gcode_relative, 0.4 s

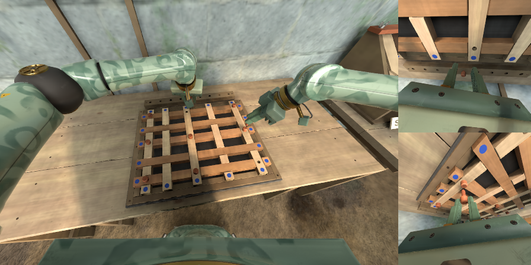R 508 -187 90, 22 45 -87, -91 41 -1, 17. L 636 41 71, 39 -3 -92, 8 100 0, 31. Base. Head 0 54. Camera 181 0 455, 59 0 -81, 0 -100 0

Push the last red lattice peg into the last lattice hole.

T1 G91 G1 X-101.5 Y-15.1 Z-5.8 A-0.1 B-0.1 C19.6 S0.5
T2 G91 G1 X70.8 Y3.7 Z-8.7 A-0.5 B-2.1 C-5.0 S31.5
